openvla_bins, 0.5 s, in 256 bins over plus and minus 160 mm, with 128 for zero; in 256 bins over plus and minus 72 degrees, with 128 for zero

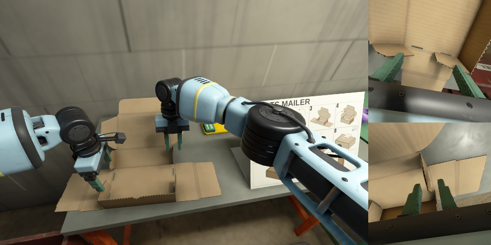R -38 87 606, 2 90 43, 100 -6 7, 31. L -255 159 533, 1 74 68, 11 67 -73, 95. Base. Head -10 40. Camera 552, 0 -77 -64

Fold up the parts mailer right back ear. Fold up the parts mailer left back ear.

127 148 139 128 128 128 0 128 121 123 147 128 130 220 128 128 128 128 128
